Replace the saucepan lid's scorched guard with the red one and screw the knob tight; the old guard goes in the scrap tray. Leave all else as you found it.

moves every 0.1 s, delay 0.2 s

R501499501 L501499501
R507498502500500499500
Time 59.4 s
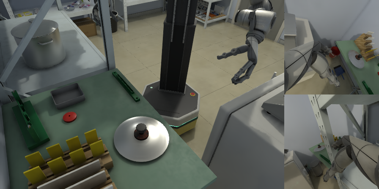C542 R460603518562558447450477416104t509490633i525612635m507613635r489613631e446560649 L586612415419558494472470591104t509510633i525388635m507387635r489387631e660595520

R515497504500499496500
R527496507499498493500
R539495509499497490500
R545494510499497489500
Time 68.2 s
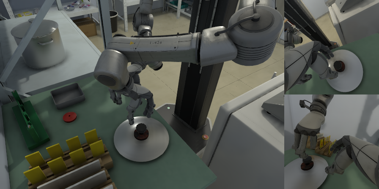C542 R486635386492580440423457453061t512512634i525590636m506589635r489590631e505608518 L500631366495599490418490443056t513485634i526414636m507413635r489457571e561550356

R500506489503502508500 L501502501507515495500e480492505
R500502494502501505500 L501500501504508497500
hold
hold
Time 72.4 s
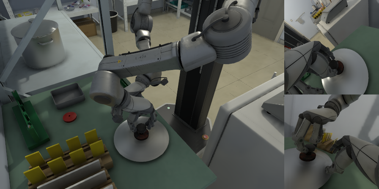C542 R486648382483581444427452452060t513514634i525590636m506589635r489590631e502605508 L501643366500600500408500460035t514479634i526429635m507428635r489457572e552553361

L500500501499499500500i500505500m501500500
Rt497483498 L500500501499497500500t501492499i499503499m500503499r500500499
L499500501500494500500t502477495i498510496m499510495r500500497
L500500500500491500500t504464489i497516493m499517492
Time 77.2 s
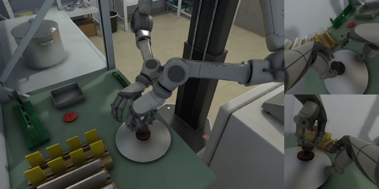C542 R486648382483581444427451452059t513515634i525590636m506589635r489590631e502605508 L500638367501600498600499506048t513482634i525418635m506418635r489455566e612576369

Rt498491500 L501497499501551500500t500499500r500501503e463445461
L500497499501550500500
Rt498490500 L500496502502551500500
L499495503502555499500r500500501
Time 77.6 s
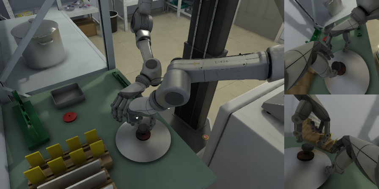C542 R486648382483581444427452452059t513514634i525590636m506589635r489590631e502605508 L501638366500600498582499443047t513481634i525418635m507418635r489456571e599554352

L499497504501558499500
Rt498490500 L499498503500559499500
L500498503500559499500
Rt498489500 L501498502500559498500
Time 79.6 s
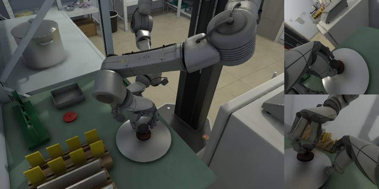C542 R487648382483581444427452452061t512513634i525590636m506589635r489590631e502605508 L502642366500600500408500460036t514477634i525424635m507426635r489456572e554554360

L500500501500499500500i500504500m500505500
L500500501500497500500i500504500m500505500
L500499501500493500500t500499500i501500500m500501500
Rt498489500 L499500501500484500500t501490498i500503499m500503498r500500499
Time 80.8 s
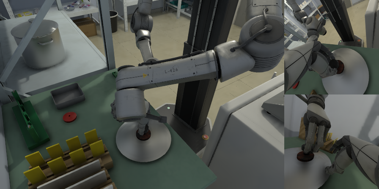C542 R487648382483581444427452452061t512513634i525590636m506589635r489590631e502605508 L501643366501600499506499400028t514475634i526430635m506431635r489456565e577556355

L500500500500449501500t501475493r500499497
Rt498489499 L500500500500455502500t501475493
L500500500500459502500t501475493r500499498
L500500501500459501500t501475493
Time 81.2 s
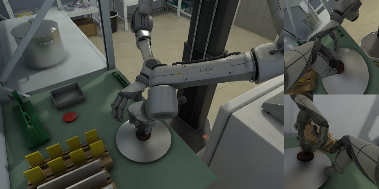C542 R487648382483581444427452452061t512512634i525590636m506589635r489590631e502605508 L501643366501600499573498432028t514475634i526430635m506431635r489455562e596557353

L500500502500458501500t501475493r500499499e532534524
L499500503500458502500t501475493m500512496
Rt498491500 L499500503499458502500t501474493i498511497m500511496
L499500503499455501500t501474493
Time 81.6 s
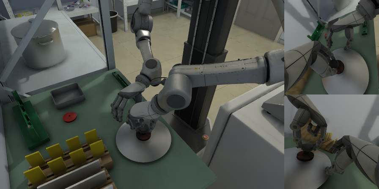C542 R486648382483581444427452452062t512512634i525590636m506589635r489590631e502605508 L501642365501600501599499486028t514476634i526430635m506432635r489454560e609568362

L499500503499452501500t501474493
Rt499492500 L499500503499447500500t501474493
L499501503499442500500t500474493
L499501503498440500500t500474493
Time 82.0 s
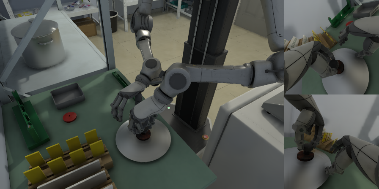C542 R486648382483581444427452452061t512512634i525590636m506589635r489590631e501605508 L501642365500600501585499553029t514476634i525430635m506432635r489454560e610592385

L499500503498444500500t500474493e449530555
L499500504499463499500t500474493
Lt500475493i499512496
Lt500476493m500512495
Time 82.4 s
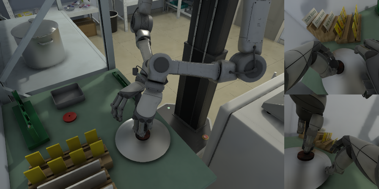C542 R486648383483581444427452452061t512512634i525590636m506589635r489590631e501605508 L501642365499600500527500596028t514475634i525429635m506431635r489454560e594605407

Lt500476493
Lt499482495i498510497m500510496
L499500503500502500500t500494499i499503499m500503499
Rt499493500 L499499503500505500500t500501500i500499500m499500500
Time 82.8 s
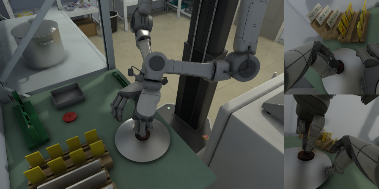C542 R486648383483581444427452452061t512512634i525590636m506589635r489590631e501605508 L501642365500600500525500597029t514475634i526429635m507431635r489454560e593605407

L499499503500513500500
L499498503500522500500t500501500m500500499
L500494503500535500500t500501500i500500499m501500500e531483467
L500490502500547500500t500503500i500498500m501498500e538471451
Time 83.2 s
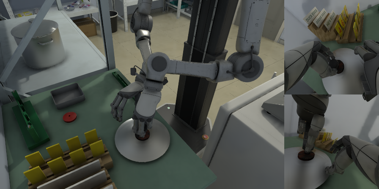C542 R486648383483581444427452452061t512512634i525590636m506589635r489590631e502605508 L501642365500600500542500591032t514476634i526427635m506428636r489454560e598603403

L500488502501554500500t499506500i500493500m500493499r500501503e536458440
L500488502501557500500t499506500i499491500m500489498r500502506e528446434
L500492502501559500500t500503500i499494500m500491499r500503507
L500496501502559500500t500499500m500497500r500501506
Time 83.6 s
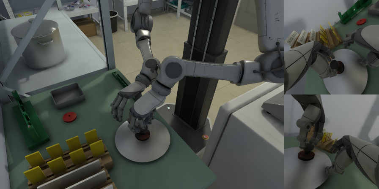C542 R486648382483581444427452452061t512512634i525590636m506589635r489590631e502605508 L501638366501600498596499528047t513482634i526419635m506418635r489456565e611587380

L500497500502555501500r500500505
L500497499502551501500r500500503e469439455
L501498499501550500500r500500502
L500497500501551499500
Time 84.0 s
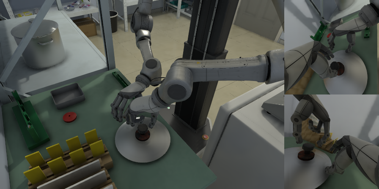C542 R486648382483581444427452452061t512513634i525590636m506589635r489590631e502605508 L501638366500600499591499459047t513481634i525418635m506417635r489456570e605560356

L499496502501553499500
L499497504502556499500
L500497503501558499500
L500497503501559499500
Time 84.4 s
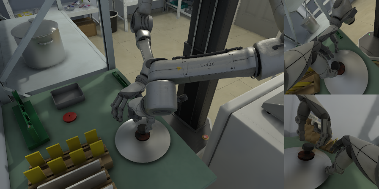C542 R487648382483581444427452452061t512513634i525590636m506589635r489590631e502605508 L501638366499600499527499404047t514480634i525418635m506417635r489456571e587553352

L500498502500559499500
L500499502500559498500
L500501501499556498500e453496513
L500504501499552499500
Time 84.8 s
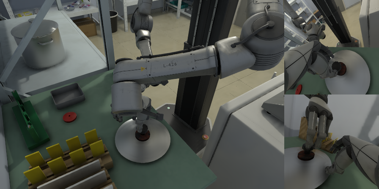C542 R486648382483581444427452452061t512513634i525590636m506589635r489590631e502605508 L501638367499600500454500411047t514480634i525418635m506417635r489456571e565554356

L500508501499542499500
L500510501499530499500
L500508501499518499500
L500503501499508499500
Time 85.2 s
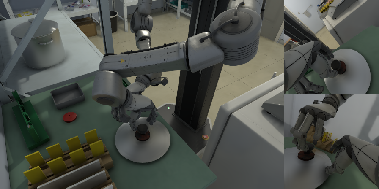C542 R486648382483581444427452452060t512513634i525590636m506589635r489590631e502605508 L501642366499600501410500457047t514480634i525418635m506417635r489456571e555554360

hold
hold
L501500500t500499500i500501500
L502500499499500500500t501496500i500504500m500504500
Rt499492499 Li500504500
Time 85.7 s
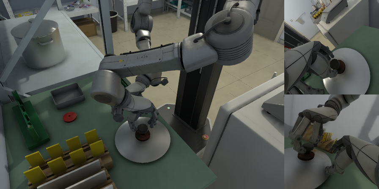C542 R486648382483581444427452452060t512513634i525590636m506589635r489590631e502605508 L501642366500600500408500460047t514480634i525418635m506417635r489456571e553554361

Lt501496500i500504500m500504500
Lt500501500i500504500m500504500
Li500504500m500504500
L500500501i500504500m500504500
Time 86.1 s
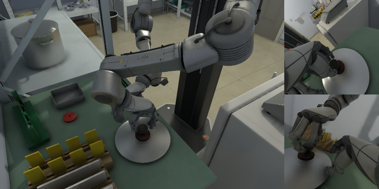C542 R486648382483581444427452452061t512513633i525590636m506589635r489590631e502605508 L502642366500600499408500460039t514478634i525423635m506422635r489456571e554554361

Rt499493501 Li500504500m500504500
Rt499494501 L500499502500497500500i500504500m500504500
L500499502500493500500i500504500m500504500
Rt499494500 L500500501500484500500i500499500m500504500
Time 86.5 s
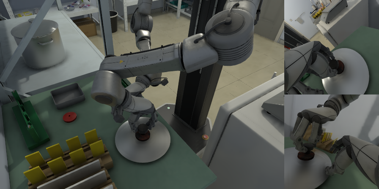C542 R486648382483581444427452452061t512513633i525590636m506589635r489590631e502605508 L502643366500600499408500460035t514479634i525428635m506427635r489456571e554554361

L500500501500474500500m500504500
L499500501500462501500m500504500e515502495
L499500501500451501500t501490499i500505499m500503499r500500499
L499499500500444501500t502480496i499510498m500506497r500500497
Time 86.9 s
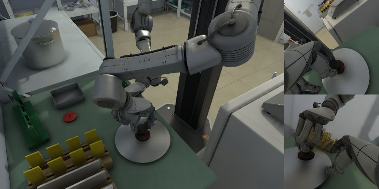C542 R486648382483581444427452452060t513514634i525590636m506589635r489590631e502605508 L501643366500600499424500435034t514479634i525427635m506431635r489456571e558555360

L500499500500442501500t502473493i498513496m500511494e545504489
L501499500500441501500t502475493m500511495r500500497
Rt499492500 L501499501501441501500t502474493i498514496m500512495r500500497
L501499501501444501500t502475493r500500497e553501495
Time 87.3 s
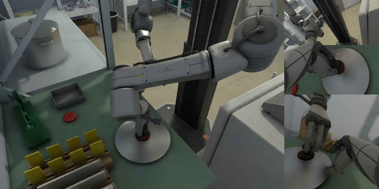C542 R486648382483581444427452452060t513514633i525590636m506589635r489590631e502605508 L501643366501600498495498400029t514476634i525430635m507432635r489456568e576557355

L500499501500449502500t502474493r500499497
L500499501500455502500t502474493i498513496r500499497
L500499501500459501500t502474493r500499497
L500499502500459501500t502474493r500499497e533518513
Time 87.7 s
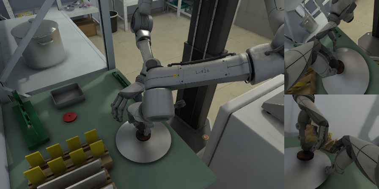C542 R487648382483581444427452452060t513513633i525590636m506589635r489590631e502605508 L501643365501600499567499426029t514476634i526430635m507432635r489456564e596557353

L500499503499458502500t502474493
Rt499492500 L500499504499457502500t502474493m499511496r500499498
L499499504499457501500t502474493r500499499
L499499503499455501500t502474493
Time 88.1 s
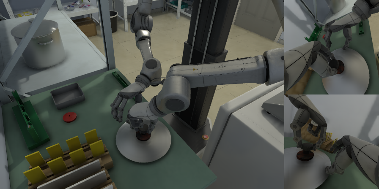C542 R486648382483581444427452452060t512513633i525590636m506589635r489590631e502605508 L501643365501600500598499478029t514476634i526430635m507432635r489454561e609569362

L499500503499452501500t502474493
Rt499492501 L499500503499447501500t502474493
L499499504498443501500t502474493
L499499504498440500500t502474493
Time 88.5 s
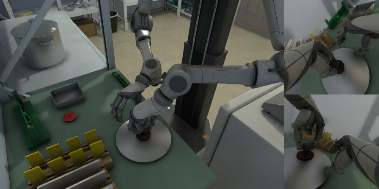C542 R486648382483581444427452452060t512513633i525590636m506589635r489590631e501605508 L501643365501600501590499544029t514476634i526430635m507432635r489454560e610592385

L498500504499443500500t502474493
Rt499491500 L498500505499464500500t502474493
L498499505499487499500t502474493
Lt501476493i498515495m499513494
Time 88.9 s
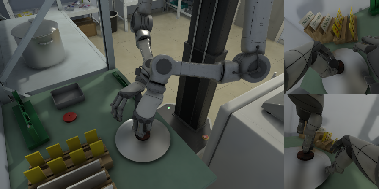C542 R486648383483581444427452452060t512513634i525590636m506589635r489590631e501605508 L501643365499600500530500595029t514475634i526430635m507432635r489454560e594605408

Rt499491499 Lt501476493
Lt501482496i498511497m500510496
L499498503500502500500t500494499i499504499m500503499
L499498503500505500500t500501500i500499500m501500500e504498493
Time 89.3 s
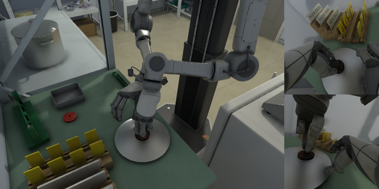C542 R486648383483581444427452452061t512513634i525590636m506589635r489590631e501605508 L501643365500600500525500597028t514475634i526429635m506431635r489454560e593605408

L499498504500513500500m500499500
L499497503500522500500t500501500i500500499
L499493503500535500500t500501500i500500499m500500499
Rt499493500 L499489502500547500500t500503500i500498500m500499499e536472452
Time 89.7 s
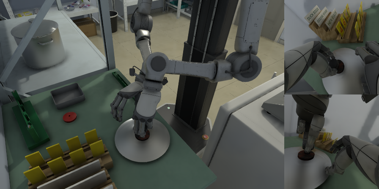C542 R486648383483581444427452452062t512512633i525590636m506589635r489590631e501605508 L501642365500600500537500593033t514476634i526426636m506428636r489454560e598604403

L500488502500554500500t499506500i500493500m501493499r500501503e536458438
L500489501501557500500t499506500i500492500m501489499r500501506
Rt499494500 L500492501501559500500t500503500m500492500r500501506
L500496501502558500500t500499500m500497500r500501506
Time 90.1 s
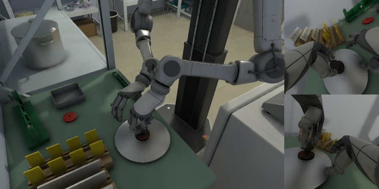C542 R486648382483581444427452452062t512512633i525590636m506589635r489590631e502605508 L501639366501600498588500548042t514480634i526422635m507423635r489454562e611588380

L500498501502555500500r500501505
Rt499494501 L500497500502552500500r500501504e469439454
L501497499501550500500r500501502
L500497500501551500500
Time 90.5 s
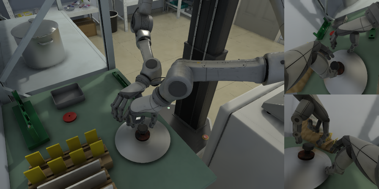C542 R487648382483581444427452452061t512512633i525590636m506589635r489590631e502605508 L501638366501600498594499467047t513481634i526418635m507417635r489456570e605561356

L499497502501553499500
L499497504502556499500
Rt499492500 L500497503501558499500
L500498503501559499500
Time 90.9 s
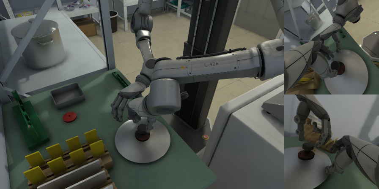C542 R487648382483581444427452452060t512513634i525590636m506589635r489590631e502605508 L501638366500600498547498412047t513480634i526418635m507417635r489457571e587554352

L500498502500559498500
Rt499491499 L500498502499560498500e444494512
L500500501499557498500
L500505501499551498500
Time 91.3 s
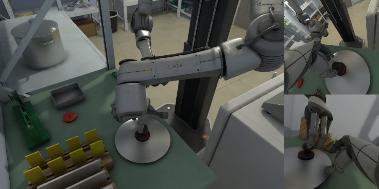C542 R486648382483581444427452452060t512514634i525590636m506589635r489590631e502605508 L501638366498600500464499407047t513480634i526418635m507417635r489457571e565553356

L501509501499542498500
L501509501499530499500
L501508501499518499500
L500504501499508499500
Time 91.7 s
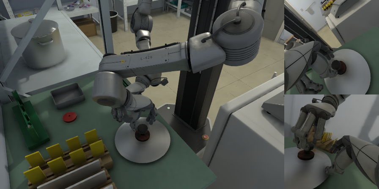C542 R486648382483581444427452452061t512513633i525590636m506589635r489590631e502605508 L501640366500600500413500450047t513480634i526418635m507417635r489457571e555554360

hold
hold
hold
Lt500497500i499503500m500503500
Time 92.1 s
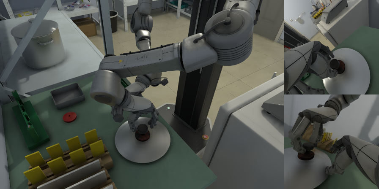C542 R486648382483581444427452452061t512513633i525590636m506589635r489590631e502605508 L501642366500600500408500460047t513480634i526418635m507417635r489457571e553554361

L501499500t501495500i499504500m500505500
Rt499492500 L501499499i500504500
Lt501496500i500504500m500505500
Lt500501500i500504500m500505500
L501500501i500504500m500505500
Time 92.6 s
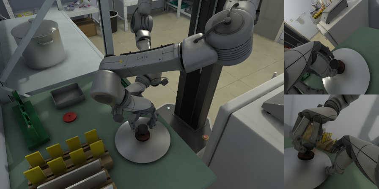C542 R486648382483581444427452452061t512513633i525590636m506589635r489590631e502605508 L501642366500600499408500460039t514477634i526422635m507422635r489457571e553554361

Li500504500m500505500
Lt500501500i500504500m500505500
Rt499493501 L500499502500497501500i500504500m500505500
L500499502500493501500i500504500m499500500
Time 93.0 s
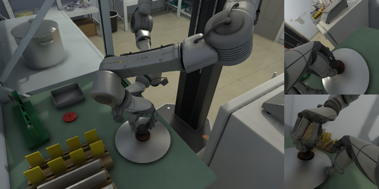C542 R486648382483581444427452452061t512512634i525590636m506589635r489590631e502605508 L502642366500600499408500460034t514478634i525427635m507429635r489457571e553554361

L499500501500484500500t501493499i500501499m500502499
Rt499492500 L499500501500474500500t501483497i499505498m500506497r500500497
L499500501500462500500t502477495i498510497m500510496e514502495
L500500501500452501500t501482496i498509498m499508497r500500497
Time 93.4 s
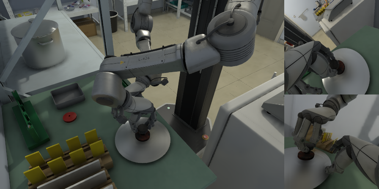C542 R487648382483581444427452452060t512513634i525590636m506589635r489590631e502605508 L501643366500600499417500445031t514477634i526429635m507431635r489457571e556555360

Rt499491499 L500500501500445501500t501480495i499510497m499509496r500500497
L501500501501441501500t501477494i499511497m499510496r500500497
L501500501501440501500t502476493i498512496m500510496r500500497e552503490
L501500500500441501500t502476493r500499497
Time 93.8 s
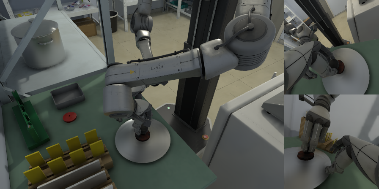C542 R486648382483581444427452452061t512513634i525590636m506589635r489590631e502605508 L501643366500600499484499401028t514476634i526430635m506432634r489456566e571557356

L501500501500445501500t501476493r500499497
L500500501500449501500t501476494r500499497
L500500501500454502500t501476494r500499498
L501500501500458502500t501476494r500499498
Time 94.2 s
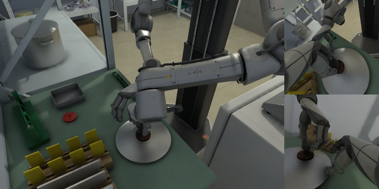C542 R487648382483581444427452452061t512512634i525590636m506589635r489590631e502605508 L501643365501600499554498416028t514475634i525430635m507432634r489455563e592557354

L501500502500459502500t501476493i499511497r500498499
L500500503500458501500t501476493
L499500504500458501500t501476493e528548536
L499500504499457501500t501476494
